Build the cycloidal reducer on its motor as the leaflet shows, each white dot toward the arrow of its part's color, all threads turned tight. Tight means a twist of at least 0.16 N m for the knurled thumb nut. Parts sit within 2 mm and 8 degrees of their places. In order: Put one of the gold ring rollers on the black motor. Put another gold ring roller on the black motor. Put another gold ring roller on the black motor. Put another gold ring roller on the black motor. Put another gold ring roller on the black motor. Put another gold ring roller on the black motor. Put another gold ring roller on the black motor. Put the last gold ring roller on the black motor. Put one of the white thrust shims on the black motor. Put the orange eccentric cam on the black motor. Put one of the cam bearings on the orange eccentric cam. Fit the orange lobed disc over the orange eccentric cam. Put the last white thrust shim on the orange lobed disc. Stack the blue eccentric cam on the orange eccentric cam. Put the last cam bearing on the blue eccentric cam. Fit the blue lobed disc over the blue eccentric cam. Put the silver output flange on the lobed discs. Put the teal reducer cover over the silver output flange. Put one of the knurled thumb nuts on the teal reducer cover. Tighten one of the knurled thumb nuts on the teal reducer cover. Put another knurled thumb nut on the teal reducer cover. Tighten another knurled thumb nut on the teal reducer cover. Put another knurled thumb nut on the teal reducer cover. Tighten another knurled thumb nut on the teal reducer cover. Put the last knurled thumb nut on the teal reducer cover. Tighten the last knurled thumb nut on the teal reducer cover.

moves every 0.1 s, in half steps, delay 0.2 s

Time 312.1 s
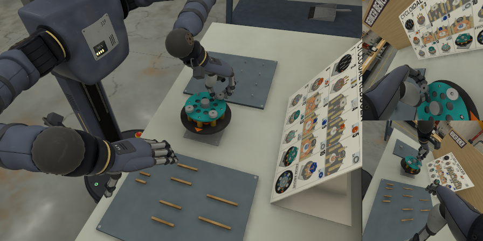C547 R465629333500600500578500563096t515474615i521619615m504621617r488621613l472617592e376595341 L516647411500600500403500475017t515469624i524437625m507438625r489457556l478458551e511590482

hold
L499502501500514500500
L499502501500532500500
L500502500500560500500e520492549
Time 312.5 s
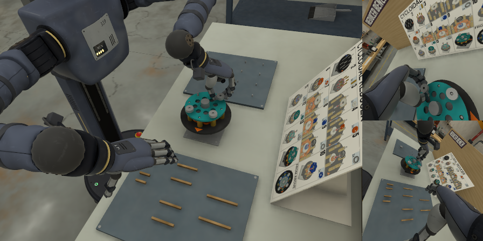C547 R465629333500600500578500563096t515474615i521619615m504621617r488621613l472617592e376595341 L516647411500600500402500482017t516469624i524437625m507438625r489457556l478458551e512590483

L500502500500584500500
L500500500499596501500
R500500500 L499502499499600501500e526510587
L497502500500600500500
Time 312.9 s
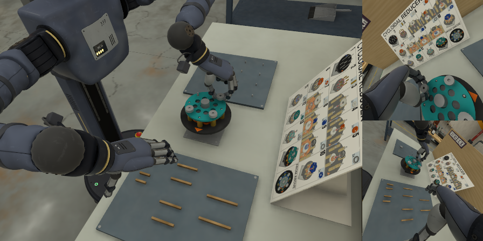C547 R465629333500600500578500563096t515474615i521619615m504621617r488621613l472617592e376595341 L516647411500600500406500533017t515469624i524437625m507438625r489457556l478458551e517590496

L497500500500598500500
L497502500499594501500
L497502500499588501500
L497502500499584501500t503488497i499508498m499506498
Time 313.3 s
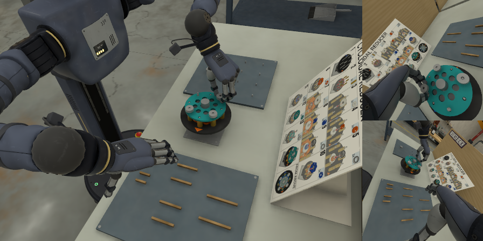C547 R465629333500600500578500563096t515474615i521619615m504621617r488621613l472617592e376595341 L516647411500600500451500587017t515469624i524437625m507438625r489457556l478458551e521595512

L497500500500584500500
L497500500500584500500
R500500500 L497502500501584501500e501552475
L497502503501586501500
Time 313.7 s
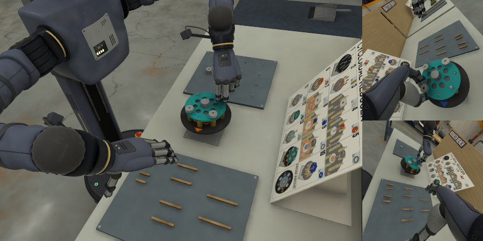C547 R465629333500600500578500563096t515474615i521619615m504621617r488621613l472617592e376595341 L516647411501600500511500599017t516470624i524437625m506439625r489457556l478458551e522602514

L497502503500592500500
L497502503500594500500t501490498i499506499m500503499
L497502503500580500500t500497499i500502499m500501499
L497502503500556500500t500501500i500499500m500499500
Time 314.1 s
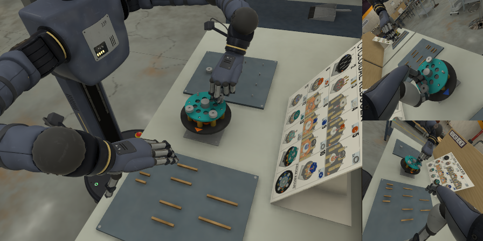C547 R465629333500600500578500563096t515474615i521619615m504621617r488621613l472617592e376595341 L516647411500600499569500572017t516470624i524437626m506439625r489457556l478458551e520610502

L497500503501512499500t500502500i500497500m500498500
L500500503503468500500t500502500i500496500m500496500e507494529
L501500501501430499500
R499500501 L500500500501406499500t501501500i500498500e515476577
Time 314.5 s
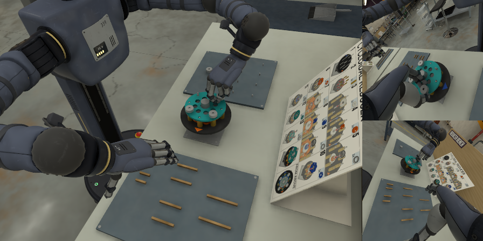C547 R465629333500600500578500563096t515474615i521619615m504621617r488621613l472617592e376595341 L516647411499600500578500563023t515473625i524435625m506437625r489457556l478458551e520611499

L499500501500402500500m500498500r500501501l500501501e509456570
Re503502500 L501498501499408499500t500500499r501503503l500500503
L501498501499414499500t499500500r500502506l500501504e499454535
L500496500497416500500m501499500l502503504
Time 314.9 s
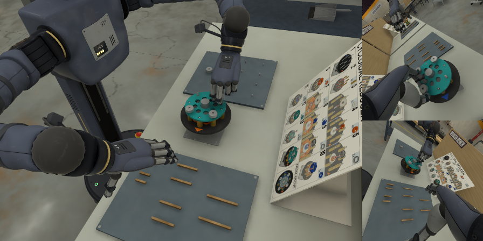C547 R465629333500600500578500563096t515474615i521619615m504621617r488621613l472617592e376595341 L516648411500600501521499598026t516474624i524433625m506434625r490459557l477459552e522603513

L499502501499416501500r500500503l501502504e493450498
L500498500500414500500r500500502l501501503
L499498499500410500500r500500502
R500500500 L499500499500404500500r500500502l500500502
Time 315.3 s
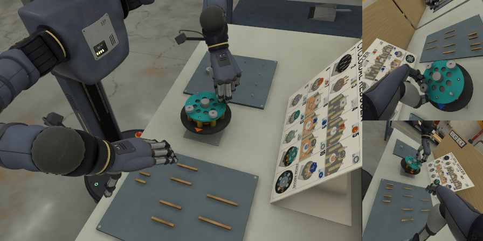C547 R465629333500600500578500563096t515474615i521619615m504621617r488621613l472617592e376594341 L516647411500600500460500591026t515474625i524433625m506433625r490460562l479461557e520593513

L499500499500396500500r500500502e481470421
L500500500500390500500r500500502
L501500499501386499500e468484400
L499500499503394500500t500494500i500505500m500504501
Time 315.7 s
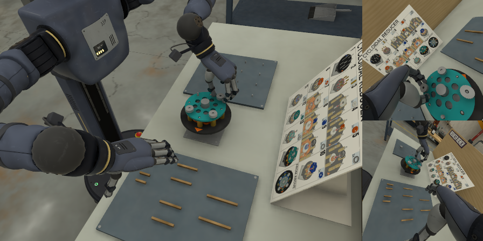C547 R465629333500600500578500563096t515474615i521619615m504621617r488621613l472617592e376594341 L516647411500600499408500539027t515474625i524433625m507433625r490460565l478461559e517588499

L497500500503416500500
L499500501501448501500t500494500i500505500m500505500
L499500501501488501500t501501500i500501500m500506500
L499502501501526501500t501494498i500503499m500503498
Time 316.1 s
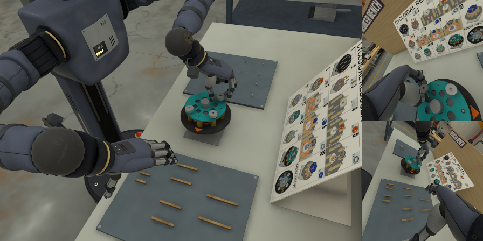C547 R465629333500600500578500563096t515474615i521619615m504621617r488621613l472617592e376595341 L516647411500600499402500480020t514471625i524437626m507436626r490460566l478461559e511588484

R499498501 L499502501501564501500t502489496i499505498m499505497r500499498l501500498e518490548
L499502501500588500500t501485496i499506498m499505497r500500497
L499500501500598500500t500490498i499505499m500504499r500500497l501499497
L500500500500598500500t500490498r500500497e525512582
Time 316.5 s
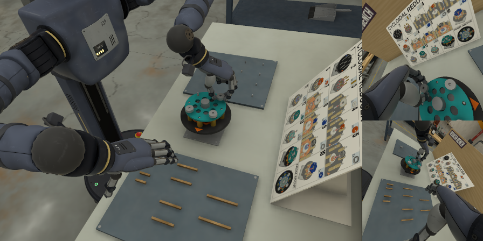C547 R465629333500600500578500563096t515474615i521619615m504621617r488621613l472617592e376594341 L516648411500600500402500519018t515470624i524437625m506437625r490460564l479461558e515587493

L500500500499598501500t500489497i499507498m500505498r500500497l501500498
L499500501499598501500t500487496m500506498r500500497l500500498
L497500500499592501500r500500497l500500498e511520557
R500500500 L499500501500588500500i499507498l500500498e506512540
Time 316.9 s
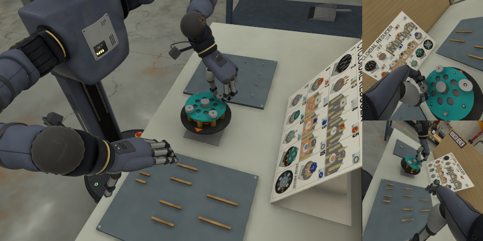C547 R465629333500600500578500563096t515474615i521619615m504621617r488621613l472617592e375595341 L516648411500600501440499580017t515469624i524437626m506437625r490460561l479460555e520591509

R500500500 L499500501500584500500r500499497l500499498
L500500500499580501500m500507497l500499498
L499500499499582501500e507560493
L500500500500586500500e504574472
